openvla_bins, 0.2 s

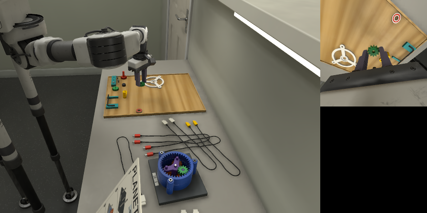R -88 -115 1070, -2 80 59, -60 47 -65, 32. Base. Camera 641, 2 -81 -59

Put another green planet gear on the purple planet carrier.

141 148 98 127 132 131 61 128 128 128
